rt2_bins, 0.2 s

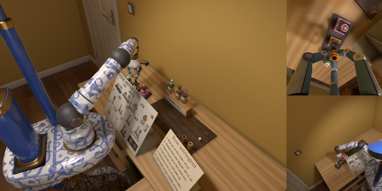R 458 443 146, 0 0 -100, -90 -43 0, 21, tips 0 -18 146, 16 9 146, -16 9 146. Base. Camera 217 -645 978, 19 71 -68, 96 -29 -4

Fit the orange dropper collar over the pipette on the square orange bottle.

0 128 128 121 128 128 128 244 128 128 128 128 128 128 128 128 128 128 128 128
